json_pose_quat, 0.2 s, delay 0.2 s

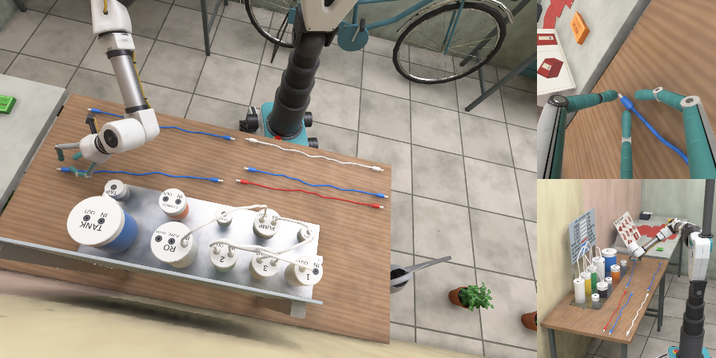R 361 -812 42, -11 -74 -66, 9 65 -75, 29, tips 0 -21 200, 18 10 200, -18 10 200. Base. Camera 808 -358 909, -36 17 -92, 13 98 13
{"arm": {"position": [0.361, -0.812, 0.042], "rotation": [0.033, -0.066, -0.908, 0.412], "gripper": 0.029, "thumb": [0.000, -0.021, 0.200], "index": [0.018, 0.010, 0.200], "middle": [-0.018, 0.010, 0.200]}, "base": [0.000, 0.000, 0.000]}

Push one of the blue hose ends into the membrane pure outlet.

{"arm": {"position": [0.372, -0.838, 0.029], "rotation": [0.031, -0.067, -0.906, 0.416]}}
